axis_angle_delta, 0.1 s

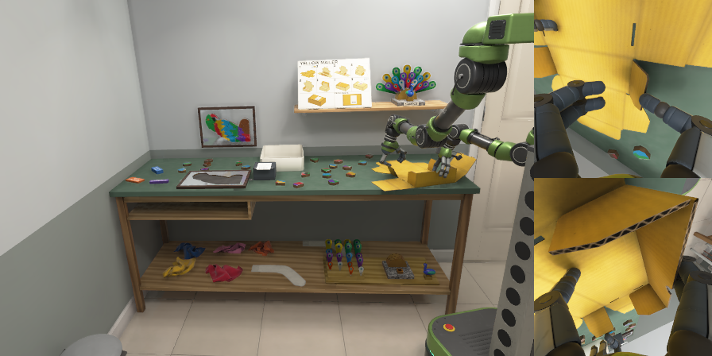R 573 -28 40, -21 40 -89, -92 23 32, 121, tips 0 -70 144, 12 68 146, -12 68 146. L 704 140 71, 7 -37 -93, 2 93 -37, 42, tips 0 29 128, 12 -30 130, -12 -30 131. Base. Camera -1051 1170 703, 93 -17 -33, -20 -98 -4

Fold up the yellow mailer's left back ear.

right position: -0.5 0.0 -1.4; rotation: 0.18 0.98 0.07 3.5; gripper: 11.9; thumb: 0.0 0.1 0.1; index: 0.0 0.0 0.0; middle: 0.0 -0.1 0.0
left position: 0.0 -0.2 0.6; rotation: -0.98 0.14 -0.11 2.3; gripper: 3.9; thumb: 0.0 -0.3 0.0; index: 0.0 0.0 0.0; middle: 0.0 0.0 0.0
base: 0.0 0.0 0.0
